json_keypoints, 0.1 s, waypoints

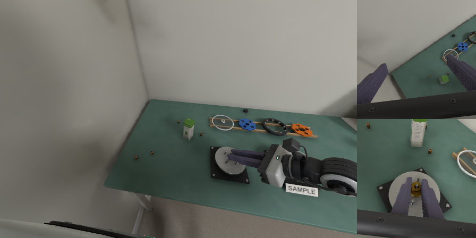R 425 -165 79, 46 61 -64, 80 -60 0, 20. L 586 184 602, 57 -31 -76, -48 -88 0, 128. Base. Camera 151 13 517, 71 11 -70, 16 -99 0
{"right": {"points": [369.3, -238.7, 156.3, 408.6, -153.2, 79.2, 440.5, -177.4, 79.1]}, "left": {"points": [517.3, 220.9, 693.2, 550.8, 118.6, 602.2, 621.4, 248.6, 602.2]}, "base": [0.0, 0.0, 0.000]}

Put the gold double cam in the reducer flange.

{"right": {"points": [367.8, -238.0, 154.6, 411.6, -155.7, 77.5, 436.5, -174.9, 77.5]}, "left": {"points": [517.5, 220.8, 692.8, 550.9, 118.4, 601.8, 621.6, 248.4, 601.8]}}
